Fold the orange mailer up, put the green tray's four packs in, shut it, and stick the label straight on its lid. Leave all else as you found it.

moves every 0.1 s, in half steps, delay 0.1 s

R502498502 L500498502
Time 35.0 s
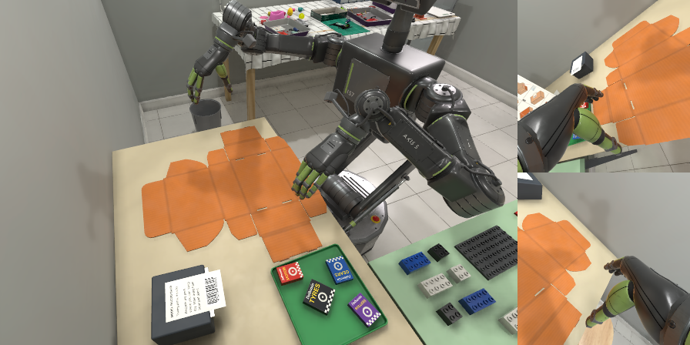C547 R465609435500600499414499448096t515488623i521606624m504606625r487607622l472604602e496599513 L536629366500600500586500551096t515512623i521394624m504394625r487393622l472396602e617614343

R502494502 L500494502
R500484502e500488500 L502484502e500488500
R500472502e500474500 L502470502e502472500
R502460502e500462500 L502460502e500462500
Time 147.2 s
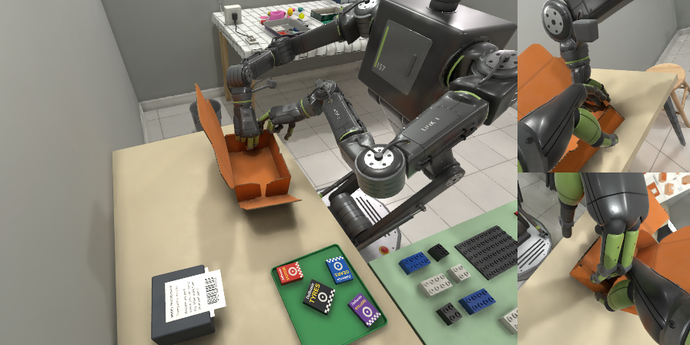C547 R492651426493599515527517405005t517533624i522554623m505552622r489543551l478541551e521607506 L513640428478597506596523485071t515496625i524409625m506410626r490460566l478461560e560600345

R502508510t500497500i500504500m500504500r500500501l501500500 L499522494
R501506512497504495500t500494500i501510501m500510501r500498502l501500501 L503522493
R500506510t499494500i501510502m501511503r500498506l502497503
R501496504t499496500i501508502m501509503r500498510l501498506 Li497524497
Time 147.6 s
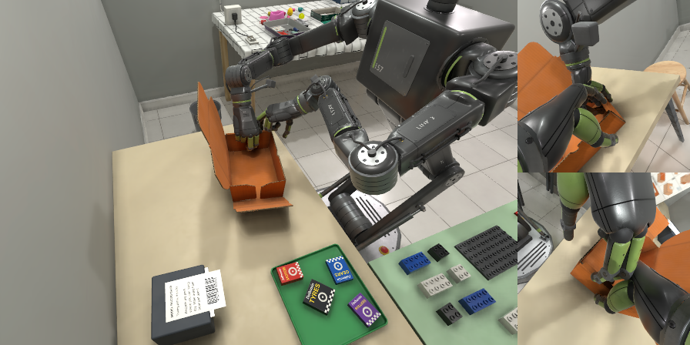C547 R492651427495599515527516405018t517528624i523561623m505559622r490542551l478541551e521607506 L512639428481598504597519486066t515496625i522416625m505413625r490460566l478461560e559599346

R500486502t499499500m501506502r500499515l501499504 Li497523497m501497500
R502482500i500502501l501500502 Li497522498m502496500
R502482498i500502501r500501513l501500502 Li497520498
R502486498r500501508 Li497519498m502495500
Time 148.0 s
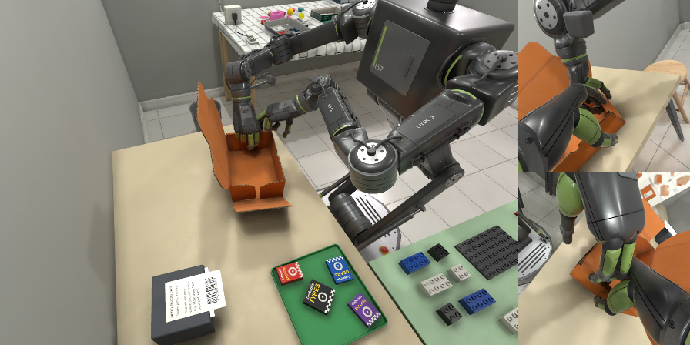C547 R493648427496599515526515405027t516525624i523567625m506567625r490540566l479539556e520606507 L512639428481598504597519487066t515496625i522417626m505413625r490460566l478461560e559599347

Rr501500500l500500502 Li498518498m503494500
Rr500500497l500500502 Li498517499
Li498515499m503493500
Rt499504500i500494499m500496500r500500497 Li498514499m503493500
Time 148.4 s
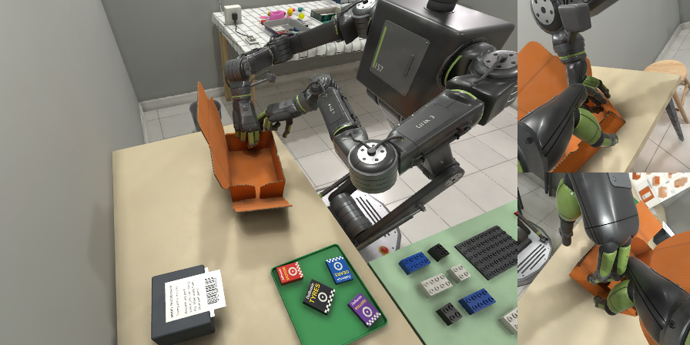C547 R493646427496599514526515405027t516525624i523568626m506567625r490541568l479539559e520605507 L512639428482598504597519487066t515496625i523416626m506412625r490460566l478461560e559599347

R502496500 Li498514499
R502490502t500504501i500494500m500496501 Li498513500m503493500
R503488503502502500500t500504500i500496500m500496500 Li497512500
R503488503t500504500i500496500m500495500 Li497511500
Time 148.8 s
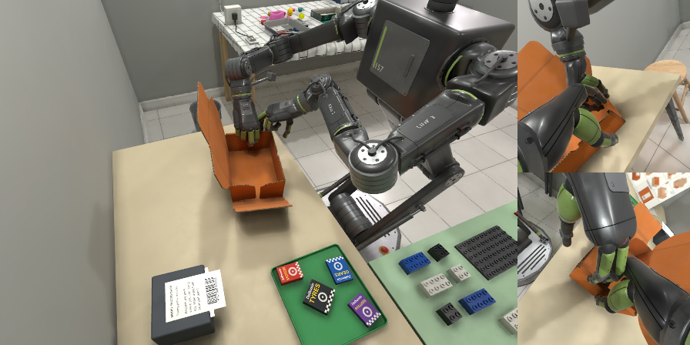C547 R493645427496599515526515405017t515530625i524561625m506562625r490541566l479539559e520605507 L513639428482598504597519487068t515496625i523415626m506411625r490460566l478461560e559599347

R502492502t500505500i500495500m500495500
Rt500505500i500496500m500495500 Li497511500
Rt500505500i501500500m500495500 Li497510500
R500502500t500501500i500501500m500495500 L505526493i497509500
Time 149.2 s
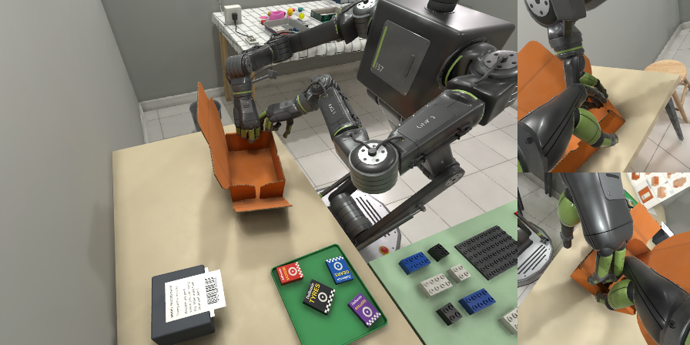C547 R493644428496599515525515405009t515534625i524558626m506557625r490541566l479539559e520604508 L513639428482598504597519487068t515496625i523414626m506410625r490460566l478461560e559599346

R500506500t500502499i500498499m500500499 L503510497
R500512500t501515495i498491497m500495497r500500499l500500499 L502490502i498508500e488482509
R500514500t503527489i497486495m499489494r500500497l500500497 L501458504e482468510
R502512500t504534483i496484493m499485492l501500497 L503428495499502496500i498507500e487458495
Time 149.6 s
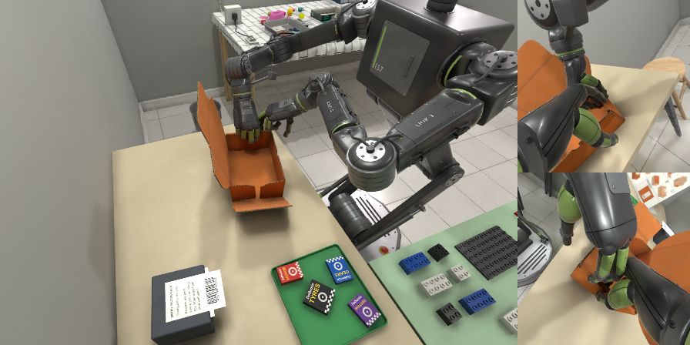C547 R493645428497599515526515404005t515535624i524557625m506555624r490541565l479539559e520605508 L513637428485599503598515487068t515496625i522417626m507408625r490460566l478461560e558597347

R504512501t504533484r500500497 L508430461500508500500i501495500m499501500e511460457
Rt503533484i498485494r500500497l501501498 L507442421501514504500i502491500m499501500e542462413
Rl501501498 L504454397501516506500i502491500m498501500
Rr499500497l500500498 L501462393504516507500m498500500
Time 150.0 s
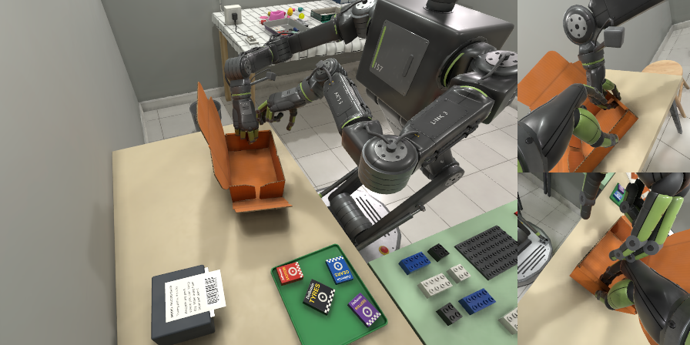C547 R493645427496599514525515404004t516536624i523555625m509554624r491541562l479540555e520605507 L514624418484599504597516480069t515496625i523414626m508409625r490460566l478461560e560589339

Ri497486494l500500498 L500470398503518505500
Rr500500497l500500498 L497476396501518506500m499502500
L491480395501518506500e594470428
Rr500501498l500501498 L487486396501518506500
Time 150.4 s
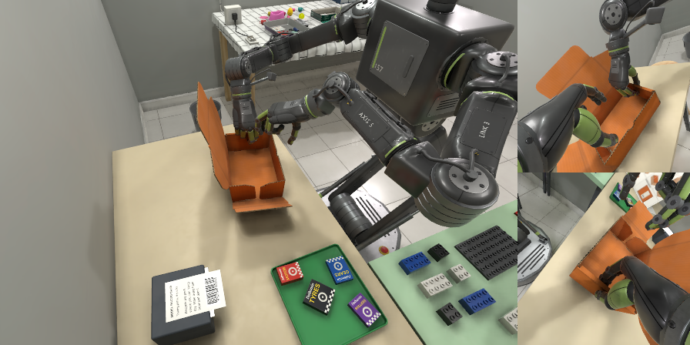C547 R493645427496599514525515404004t517536624i524555625m509554624r490540559l479540553e520605508 L513618396481598508592521468070t515496625i523411626m507410625r490460566l478461560e579584318

L485492395501518506500
L484498403503518505500
Rr500501499l500501499 L488498439
L496498480500504502500
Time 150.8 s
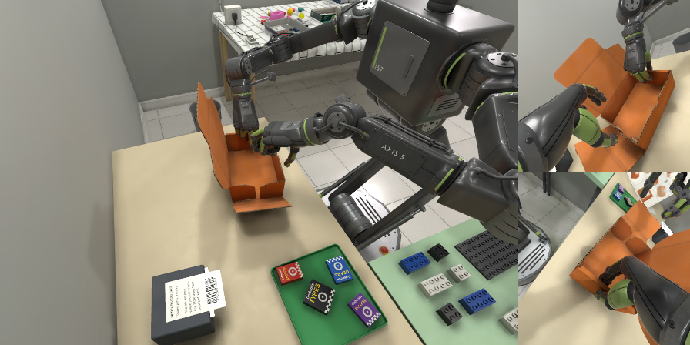C547 R493645427496599514525515404004t517536624i524555625m509554624r490541557l478541551e520605508 L509617375478597512587525457070t515496625i523411626m506411625r490460566l478461560e596579308

L500498502
Ri497487494r499501499
hold
hold
L502498502
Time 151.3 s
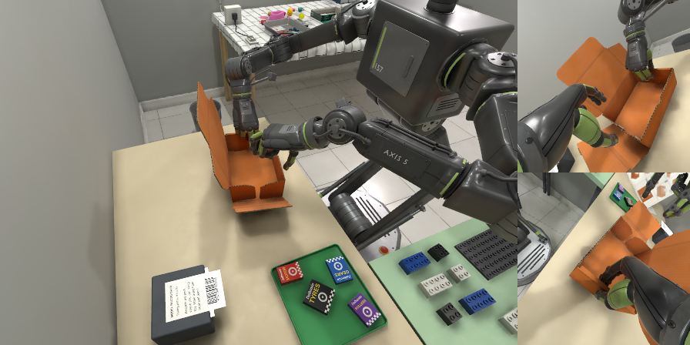C547 R493645427496599514525515404004t517536624i523555625m509554624r490543556l478542551e520605508 L509617374478597512586526456070t515496625i523411626m506411625r490460566l478461560e598579307

L505498505
hold
L504498501
hold
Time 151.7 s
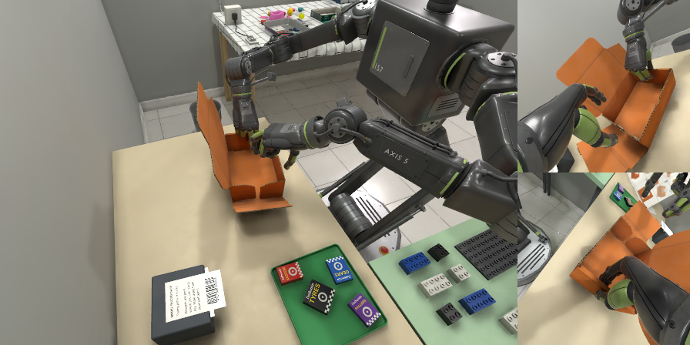C547 R493645427496599514525515404004t517536624i523555625m509554624r490543556l478542551e520605508 L509617374478597512586525456070t515496625i523411626m506411625r490460566l478461560e598579307

hold
R507514503 L502496473505508505500t500496500i500502500m500505500
R507516503 L506494443508518510500t500489500i500509500m500512500
Rt501533484i498488495m496485492 L506494427511520512500t500489500m500512500
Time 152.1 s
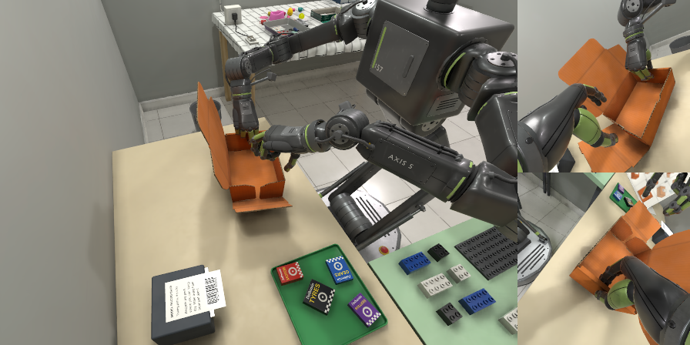C547 R493645427496599514525515404004t517536624i523555625m509554624r490543556l478542551e520605508 L510617371476596515584528453066t515494625i524412626m506414625r490460566l478461560e600579306

L502494426513520511500t500490500i500509500m500512500
R505516503 L500498426513520511500t500490500i500511500m500505500
L500500428513522513500t500492500i500506500m500505500
Rm498487493 L499504431513522513500t500497500i500506500m500504500
